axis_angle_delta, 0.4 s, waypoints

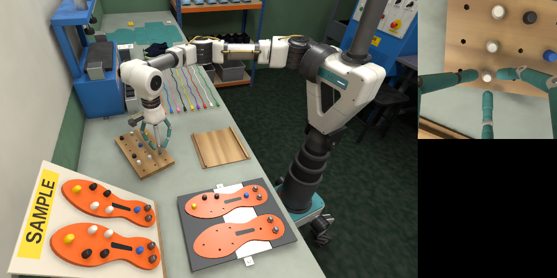R 652 -206 888, 0 0 -100, -18 -98 0, 28, tips 0 -20 199, 18 10 200, -18 11 200. Base. Camera 777 452 1529, -34 -66 -67, -90 44 2

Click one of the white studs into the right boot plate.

position: 0.0 0.0 -1.6; gripper: 2.8; thumb: 0.0 0.0 0.0; index: -0.1 0.0 0.0; middle: 0.0 0.0 0.0
base: 0.0 0.0 0.0
